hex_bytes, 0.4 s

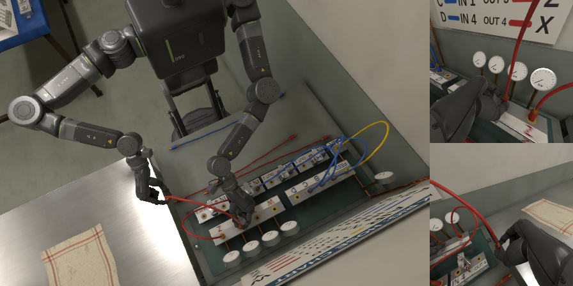R -224 881 153, 64 72 -26, -38 0 -93, 2, tips 16 34 124, 16 58 126, 7 45 63, -10 43 56, -22 42 51. L 23 952 73, -14 71 -69, -94 13 33, 0, tips 21 -42 123, 17 -63 126, 7 -45 63, -10 -43 56, -22 -42 51. Base. Camera 1076, -6 93 37, 100 7 0

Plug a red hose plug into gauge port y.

80380880B800800800FFF8008008008008008008008008008008008008008008008157F679C800800800FCD7FB92287C7BE699879800800800800800800800800800800800800
